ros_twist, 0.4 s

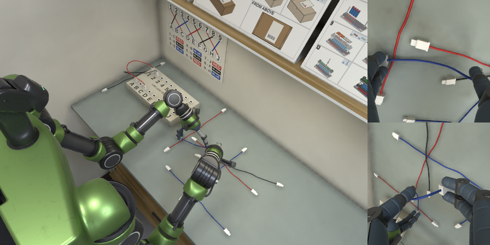R 584 -99 130, 43 25 -87, -75 -43 -50, 38, tips 0 -28 145, 12 27 147, -12 27 147. L 633 85 36, 4 -14 -99, 31 -94 14, 122, tips 0 70 146, 12 -69 147, -12 -69 147. Base. Camera 4 -576 1218, 43 49 -76, 75 -66 0

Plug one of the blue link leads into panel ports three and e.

right_twist: {linear: {x: 0.000, y: -0.001, z: 0.000}, angular: {x: 0.00, y: 0.00, z: 0.00}}
right_gripper: {position: 0.038}
right_thumb: {thumb_x: 0.000, thumb_y: 0.000, thumb_z: 0.000}
right_index: {index_x: 0.000, index_y: 0.000, index_z: 0.000}
right_middle: {middle_x: 0.000, middle_y: 0.000, middle_z: 0.000}
left_twist: {linear: {x: -0.002, y: 0.000, z: -0.027}, angular: {x: 0.00, y: 0.00, z: 0.00}}
left_gripper: {position: 0.122}
left_thumb: {thumb_x: 0.000, thumb_y: 0.000, thumb_z: 0.000}
left_index: {index_x: 0.000, index_y: 0.000, index_z: 0.000}
left_middle: {middle_x: 0.000, middle_y: 0.000, middle_z: 0.000}
cmd_vel: {linear: {x: 0.000, y: 0.000}, angular: {z: 0.000}}
